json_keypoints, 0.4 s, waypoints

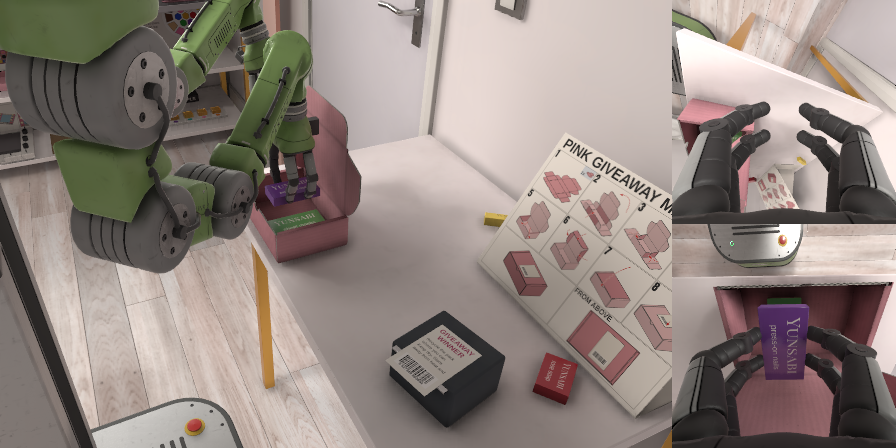R 408 124 846, 0 0 -100, 2 100 0, 45, tips 19 -30 146, 18 31 146, -18 30 146, -18 -30 146. L 499 394 891, 24 -29 -93, 92 37 13, 31, tips 18 24 146, 18 -23 147, -18 -24 146, -18 24 146. Base. Camera 47 -761 1434, 37 73 -58, 89 -45 2
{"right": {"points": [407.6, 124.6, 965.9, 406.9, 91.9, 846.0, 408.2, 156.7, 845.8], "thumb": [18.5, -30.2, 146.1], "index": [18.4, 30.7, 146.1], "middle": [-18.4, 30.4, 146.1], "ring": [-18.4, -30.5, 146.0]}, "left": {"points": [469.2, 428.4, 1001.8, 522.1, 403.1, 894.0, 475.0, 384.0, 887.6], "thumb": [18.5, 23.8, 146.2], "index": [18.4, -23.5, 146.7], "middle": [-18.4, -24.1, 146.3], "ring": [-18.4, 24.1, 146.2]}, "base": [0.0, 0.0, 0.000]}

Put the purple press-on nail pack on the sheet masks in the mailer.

{"right": {"points": [412.1, 124.6, 932.2, 411.7, 99.6, 812.2, 412.6, 149.5, 812.1], "thumb": [18.5, -10.6, 140.1], "index": [18.4, 1.8, 136.3], "middle": [-18.4, 1.5, 136.4], "ring": [-18.4, -1.9, 136.4]}, "left": {"points": [469.4, 428.7, 1001.4, 522.1, 403.3, 893.6, 475.2, 384.3, 887.2], "thumb": [18.5, 23.0, 146.6], "index": [18.4, -23.8, 146.8], "middle": [-18.4, -24.6, 146.3], "ring": [-18.4, 23.9, 146.2]}, "base": [0.0, -0.1, 0.000]}
